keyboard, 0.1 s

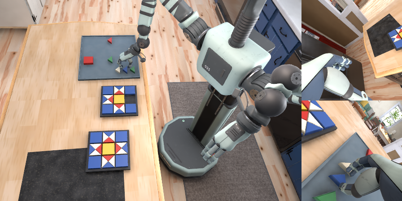R -74 975 903, -1 100 -1, -100 -1 -8, 27, tips 13 20 104, 20 59 105, 5 59 105, -8 34 55. L 245 606 258, 0 100 -1, 82 0 57, 81, tips 13 10 103, 18 -89 104, 3 -89 105, -11 -90 102. Base. Camera 1021, 7 82 56, 100 -8 0

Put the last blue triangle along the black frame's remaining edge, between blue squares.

R> f3 x1
